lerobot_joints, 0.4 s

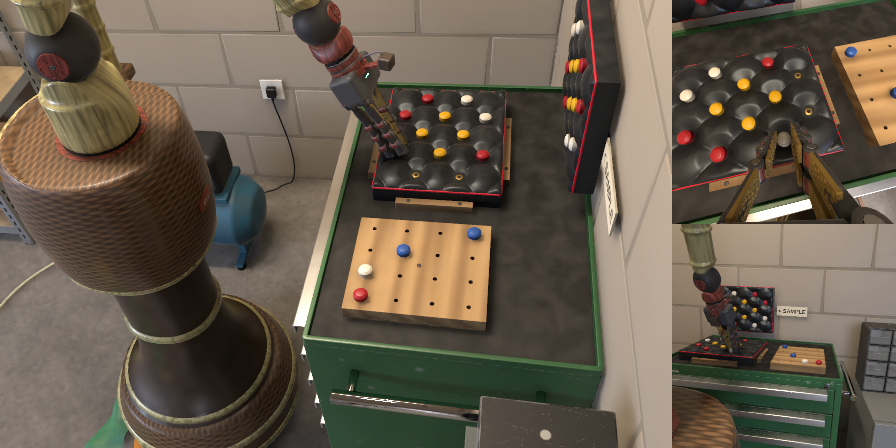R joints -10 6 40 104 -73 10 -89, 612 54 41, 46 -9 -88, -18 -98 0, 22. Torso joints 334. Camera 770 -910 899, -20 64 -74, 98 18 -11
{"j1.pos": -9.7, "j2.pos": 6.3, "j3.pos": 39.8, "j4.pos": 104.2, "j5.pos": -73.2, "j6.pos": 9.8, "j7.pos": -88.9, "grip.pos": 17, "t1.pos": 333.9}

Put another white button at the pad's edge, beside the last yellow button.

{"j1.pos": -9.8, "j2.pos": 6.2, "j3.pos": 40.1, "j4.pos": 104.0, "j5.pos": -73.4, "j6.pos": 9.8, "j7.pos": -88.6, "grip.pos": 28, "t1.pos": 334.0}
